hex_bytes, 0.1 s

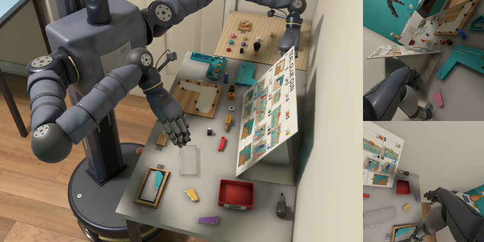R -26 845 776, 0 100 0, 71 0 -71, 96, tips 15 -12 123, 21 106 124, 4 106 125, -13 107 122, -28 104 102. L 427 990 1273, 22 96 -15, 51 1 86, 41, tips 15 -9 117, 15 -85 118, 6 -43 74, -10 -40 66, -21 -39 60. Base. Camera 1099, 0 72 69, 100 0 0

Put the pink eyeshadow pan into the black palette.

8008008008008008000008008008008008008008008008008008008008008008007B580B8A77FF7ED7FB931800800800800800800800800800800800800800800800800800800
